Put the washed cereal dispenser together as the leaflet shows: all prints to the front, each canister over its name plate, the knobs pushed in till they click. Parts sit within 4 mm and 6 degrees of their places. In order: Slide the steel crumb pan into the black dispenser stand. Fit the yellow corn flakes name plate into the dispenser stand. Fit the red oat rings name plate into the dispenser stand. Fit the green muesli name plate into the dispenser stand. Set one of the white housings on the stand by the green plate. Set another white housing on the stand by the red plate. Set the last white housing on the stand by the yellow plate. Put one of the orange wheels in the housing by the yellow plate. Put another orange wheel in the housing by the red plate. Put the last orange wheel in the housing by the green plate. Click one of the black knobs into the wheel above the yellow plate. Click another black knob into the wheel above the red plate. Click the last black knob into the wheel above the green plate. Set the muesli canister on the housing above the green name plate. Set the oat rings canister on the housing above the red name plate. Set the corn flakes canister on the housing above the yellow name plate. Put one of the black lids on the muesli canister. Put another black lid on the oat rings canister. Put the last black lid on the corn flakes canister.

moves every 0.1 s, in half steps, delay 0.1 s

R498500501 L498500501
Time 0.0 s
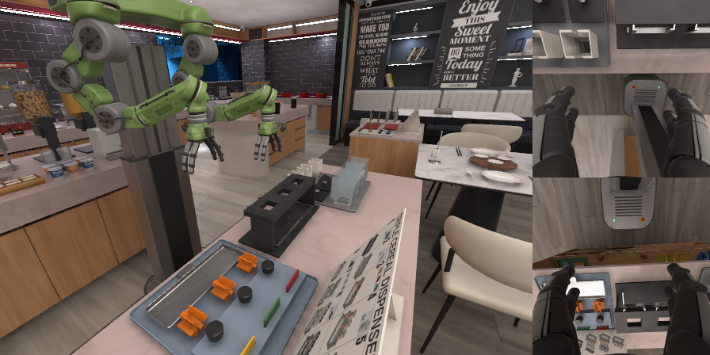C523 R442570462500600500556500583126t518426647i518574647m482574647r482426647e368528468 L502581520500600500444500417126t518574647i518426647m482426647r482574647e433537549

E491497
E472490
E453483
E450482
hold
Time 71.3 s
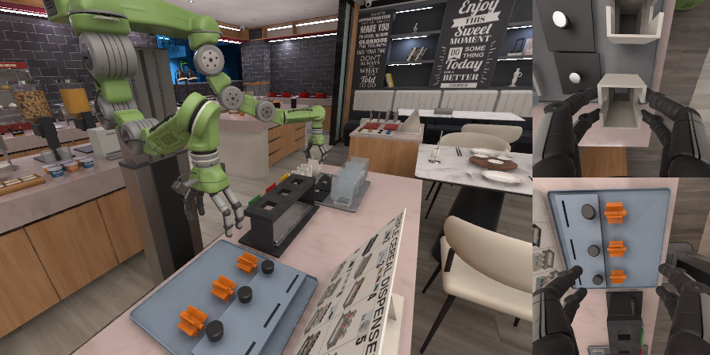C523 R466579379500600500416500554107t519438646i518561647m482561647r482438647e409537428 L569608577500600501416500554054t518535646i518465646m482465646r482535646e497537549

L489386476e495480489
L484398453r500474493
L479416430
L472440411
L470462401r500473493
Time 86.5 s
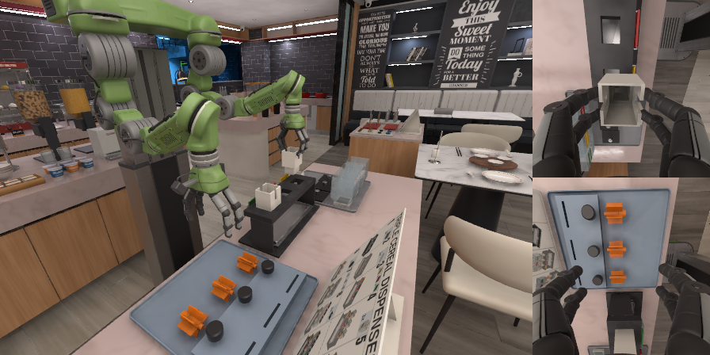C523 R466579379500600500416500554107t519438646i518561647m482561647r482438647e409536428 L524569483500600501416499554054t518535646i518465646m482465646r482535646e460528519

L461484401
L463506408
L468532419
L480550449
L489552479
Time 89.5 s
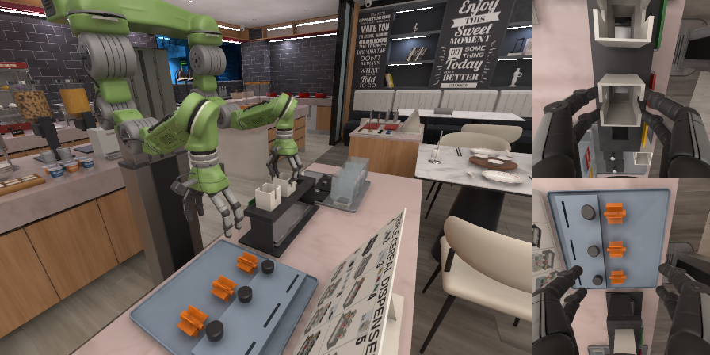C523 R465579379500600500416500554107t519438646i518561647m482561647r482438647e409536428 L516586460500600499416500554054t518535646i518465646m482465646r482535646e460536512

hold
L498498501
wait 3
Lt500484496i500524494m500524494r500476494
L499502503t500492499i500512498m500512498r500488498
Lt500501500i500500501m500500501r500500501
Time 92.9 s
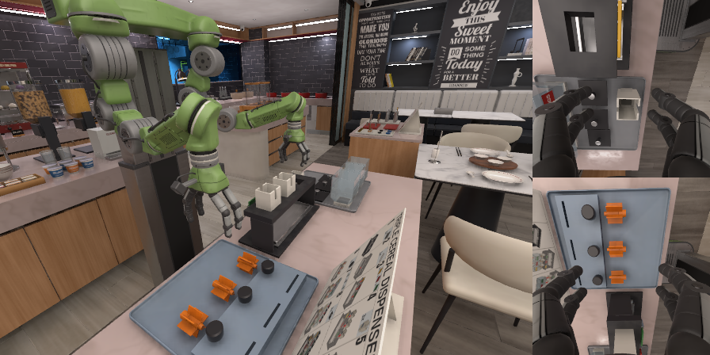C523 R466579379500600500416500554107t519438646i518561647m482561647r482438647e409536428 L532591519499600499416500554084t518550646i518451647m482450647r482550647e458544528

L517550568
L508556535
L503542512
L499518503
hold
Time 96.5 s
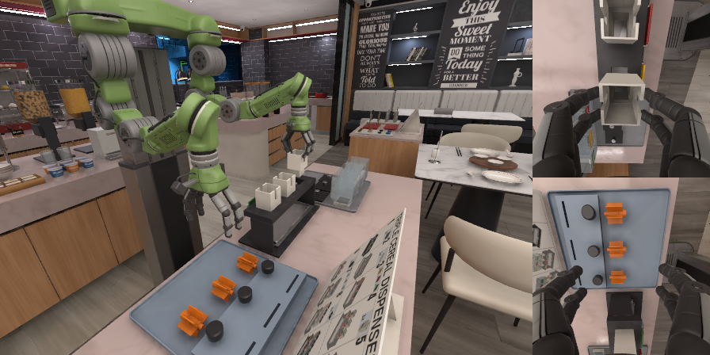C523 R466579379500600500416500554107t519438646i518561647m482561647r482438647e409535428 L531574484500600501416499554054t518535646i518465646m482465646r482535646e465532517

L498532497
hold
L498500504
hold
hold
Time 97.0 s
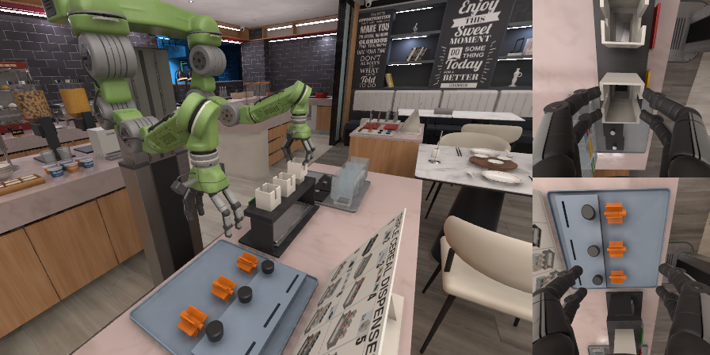C523 R466579379500600500416500554107t519438646i518561647m482561647r482438647e409535428 L531578484500600500416500554054t518535646i518465646m482465646r482535646e465535517

hold
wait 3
L498502501
L498506501
L498510501
L497510502
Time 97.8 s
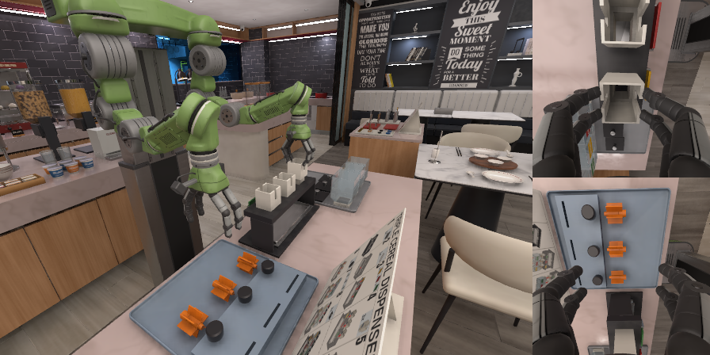C523 R466579379500600500416500554107t519438646i518561647m482561647r482438647e409535428 L531579484500600500416500554054t518535646i518465646m482465646r482535646e465536518

L497510502
L496510500
L497510499
L498510501
L498510501
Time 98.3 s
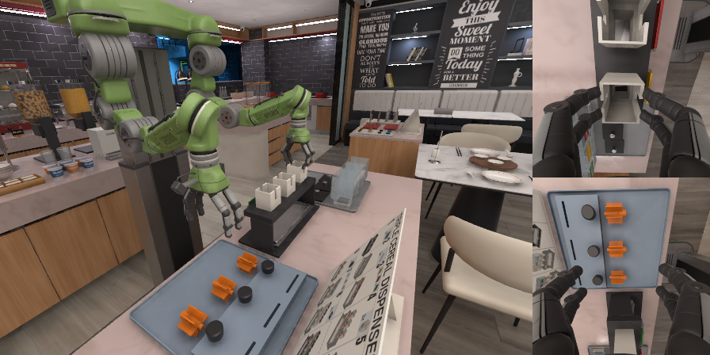C523 R466579379500600500416500554107t519438646i518561647m482561647r482438647e409535428 L531582484500600500416500554054t518535646i518465646m482465646r482535646e464537518

L498510501499500498500
L498510501
L497508502
L498504501
hold
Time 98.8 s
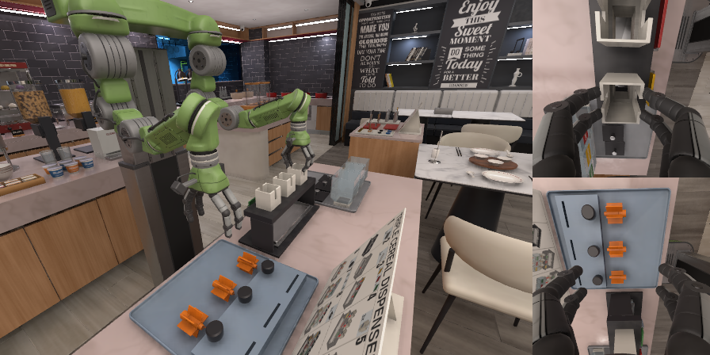C523 R466579379500600500416500554107t519438646i518561647m482561647r482438647e409535428 L531585484501600500416501554054t518535646i518465646m482465646r482535646e463539518

hold
L498498501
hold
hold
L498500501
Lt500483496i500526493m500526493r500473493
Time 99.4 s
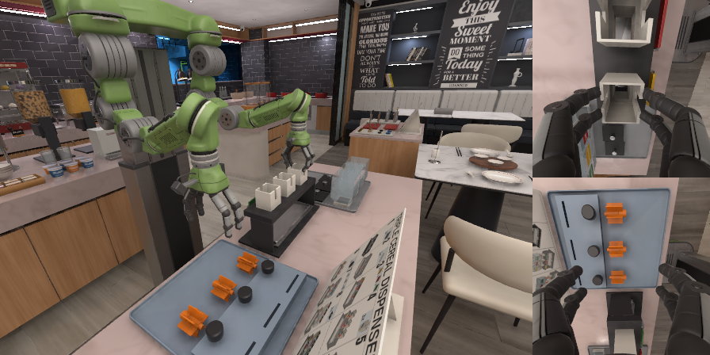C523 R466579379500600500416500554107t519438646i518561647m482561647r482438647e409535428 L531585484500600500416500554054t518535646i518465646m482465646r482535646e464539518

R490508488 Lt500492499i500512498m500512498r500488498
R477524467 L497502502t500501500i500500501m500500501r500500501
R466546453 L497504502i500499500m500499500r500501500
R462568448 Lt500502500i500499500m500499500r500502500
R461580446 Lt500502500i500499500m500499500r500502500
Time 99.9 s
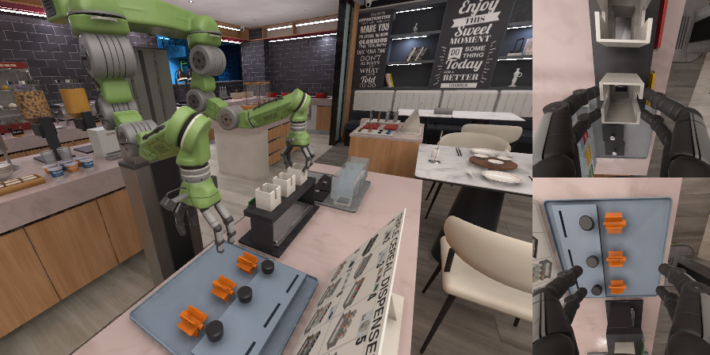C523 R460589370500600501416500554107t519438646i518561647m482561647r482438647e408539425 L531585484501600500416501554059t518537646i518463647m482463646r482537646e463539518

R461582446 Lt500504500i500497500m500497500r500504500
R465584451 Lt500509500i500490500m500490500r500509500
R469586458 Lt500514501i500485500m500485500r500514500
R477582472 L499480503t500517501i500482500m500482500r500517500
R487570487 L499458503t500517500i500482500m500482500r500518500
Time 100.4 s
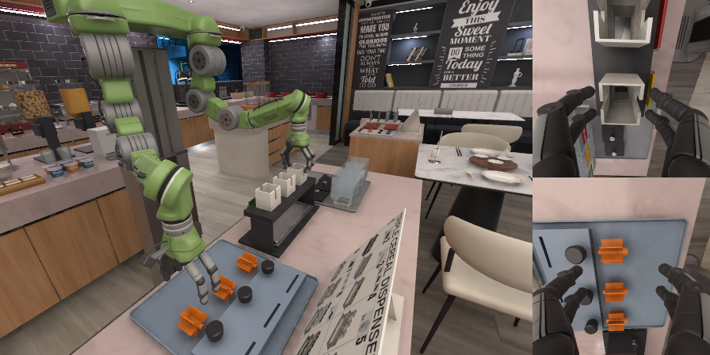C523 R452610358500600501416499554107t519438646i518561647m482561647r482438647e407545421 L531585484500600500416500554082t518549647i518452647m482452647r482548647e463539518

R493542497 L508450521t500515500i500484500m500484500r500516500
R497516502 L520456547t500510500
L530484573
L537518588
L539538591t500499500
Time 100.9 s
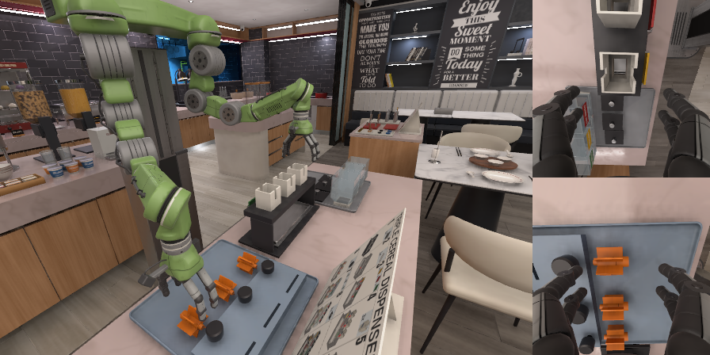C523 R451617357500600500416500554107t519438646i518561647m482561647r482438647e407548420 L537578497500600499416500554119t518568647i518433647m482433647r482567647e466535521

L541542590
Re502498499 L539542591e524532520
L539542591
L539542591502500499500
L540542593
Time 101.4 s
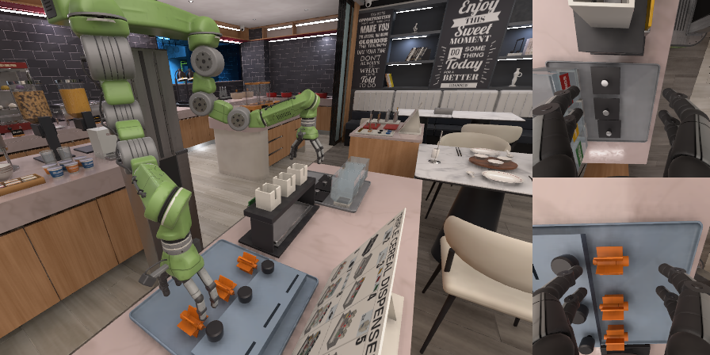C523 R451618357500600500416500554107t519438646i518561647m482561647r482438647e407548420 L547589519500600499416500554118t518566647i518433647m482433647r482567647e471541526

L539542591
L538540590
L534534580
L526528564
L516518540
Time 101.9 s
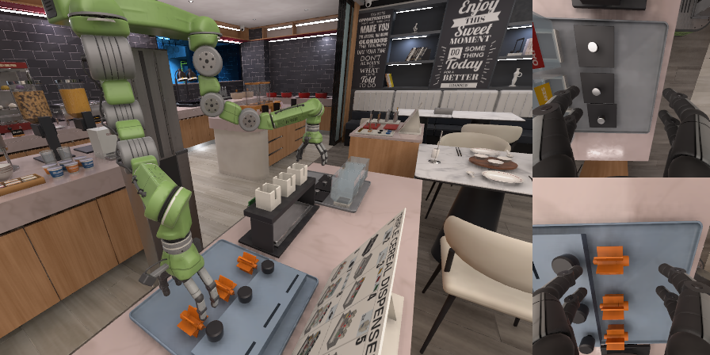C523 R451617357500600500416500554107t519438646i518561647m482561647r482438647e407548420 L558600544499600499416500554118t518566647i518433647m482433647r482567647e482544534

hold
hold
L497496499
hold
hold
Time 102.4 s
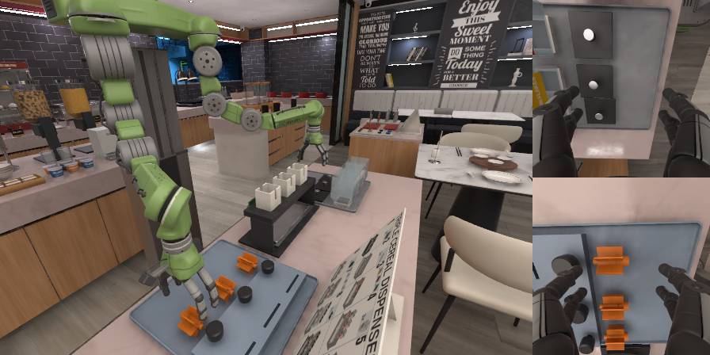C523 R451617357500600500416500554107t519438646i518561647m482561647r482438647e407548420 L558601546500600500416500554118t518566647i518433647m482433647r482567647e482544535

R501532502
R502560503
R499550503502502499500
R495524503
R490508506
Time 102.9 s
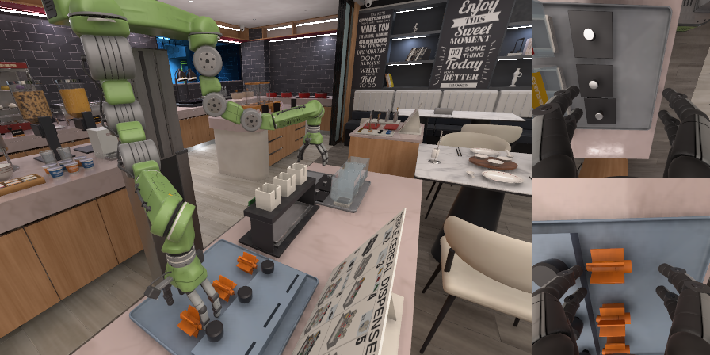C523 R451627358500600501416500554107t519438646i518561647m482561647r482438647e407550420 L558601545500600500416500554118t518566647i518433647m482433647r482567647e482544535

R488506507
R493508504
R495514503
R498510501
hold
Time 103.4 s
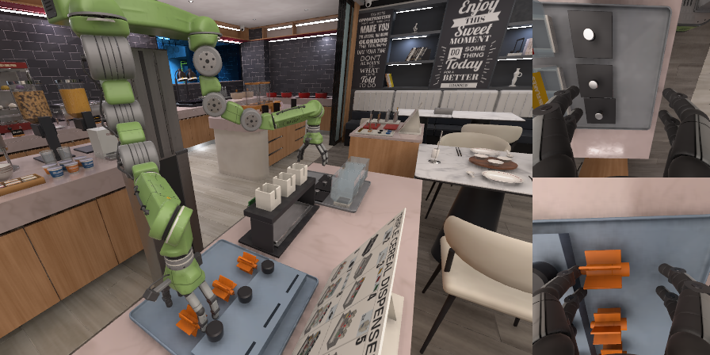C523 R450629359500600501416500554107t519438646i518561647m482561647r482438647e406551421 L558601546500600500416500554118t518566647i518433647m482433647r482567647e482544535

hold
hold
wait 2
R500500500t500507500i500495500m500495500r500505500
R502500499t500512500i500489500m500489500r500511500
R502500496t500512500i500488500m500488500r500512500
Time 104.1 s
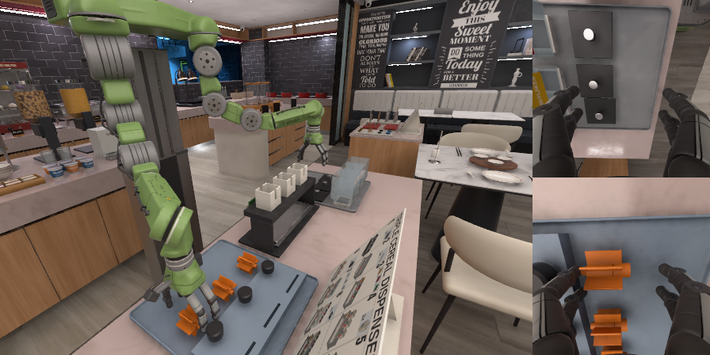C523 R450630359500600501416500554101t519441646i518559647m482559647r482441647e407551420 L558601546500600500416500554118t518566647i518433647m482433647r482567647e482544535

R502498496t500508500i500488500m500488500r500512500
R503498498t500504500i500488500m500488500r500512500
R502500499t500504500i500488500m500488500r500512500
R502500499t500505500i500489500m500489500r500511500
R503498498t500508500i500495500m500495500r500505500
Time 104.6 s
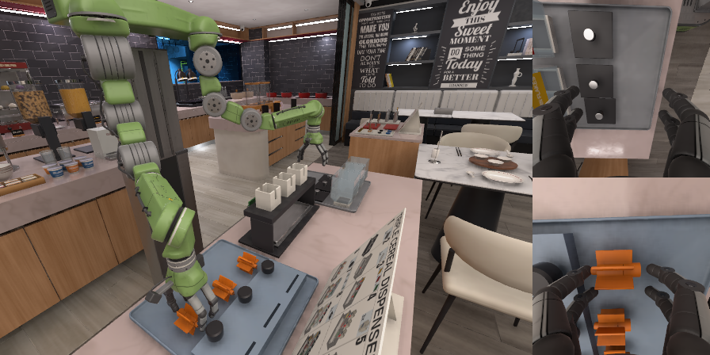C523 R451630358500600501416500554071t519453646i518540647m482540647r482459647e408551419 L558601546500600500416500554118t518566647i518433647m482433647r482567647e482544535

R503498498t500509500i500497500m500496500r500504500
R502498496t500500501m500499500r500501500
R502498496t500511499i500478495m500480496r500520496
R503500498t500524495i500460487m500463488r500537488
R503500498t500535490i500452479m500456480r500544480
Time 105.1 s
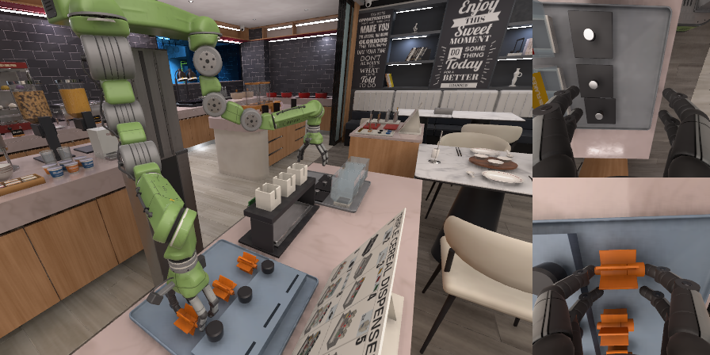C523 R453629357500600500416500554060t519458647i518534646m482527645r482473645e409551418 L558601546500600500416500554118t518566647i518433647m482433647r482567647e482544535

R503500498t500529493i500460485m500476490r500524490
R503500498t500521496i500469491m500502502r500498502
R503500498t500513498i500479495m500511506r500489506
Rt500508499i500485497m500516506r500484506
Rt500505499i500489498m500517505r500483505
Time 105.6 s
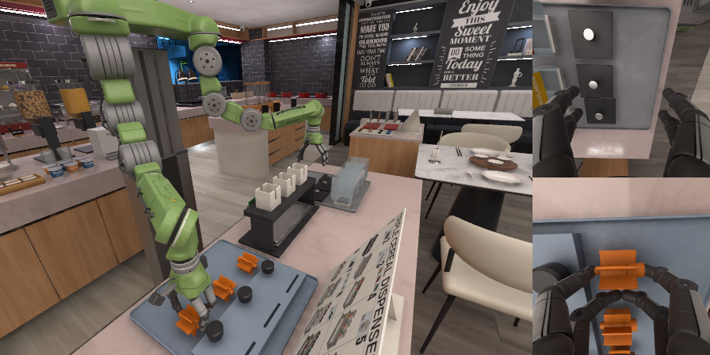C523 R454629356500600501416500554059t519459646i518534646m482508640r482491640e409550417 L558601546500600500416500554118t518566647i518433647m482433647r482567647e482544535

Rt500503500i500492499m500514503r500486503
Rt500502500i500495500m500510502r500490502
R497492499t500502500i500496500m500508501r500492501
R497454499t500506500i500491499m500499500r500501500
R498412501t500510499i500485497m500492498r500508498
